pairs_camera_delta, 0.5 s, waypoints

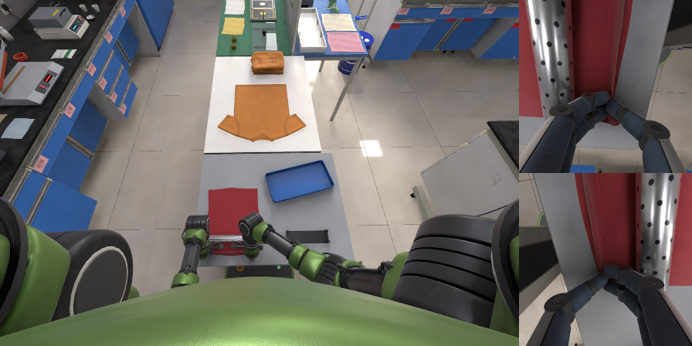R -31 359 937, 0 46 89, 1 -89 46, 0, tips 0 -6 146, 12 6 147, -12 5 147. L -233 361 937, 0 46 89, -1 89 -46, 0, tips 0 9 146, 12 -3 147, -12 -3 147. Base. Head 0 63. Camera 1816, 0 -45 -89

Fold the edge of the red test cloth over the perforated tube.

R: position x=-2 y=-6 z=-8 rotation rx=+0.0 ry=+0.1 rz=+0.0 grip=+1 thumb thumb_x=+0 thumb_y=+16 thumb_z=-8 index index_x=+0 index_y=-13 index_z=-6 middle middle_x=+0 middle_y=-12 middle_z=-6 | L: position x=+4 y=-6 z=-8 rotation rx=+0.1 ry=+0.0 rz=+0.0 thumb thumb_x=+0 thumb_y=-15 thumb_z=-7 index index_x=+0 index_y=+12 index_z=-6 middle middle_x=+0 middle_y=+12 middle_z=-6 | base forward=+0 left=+0 turn_left=+0.0 | head pan=-0.2 tilt=-0.1
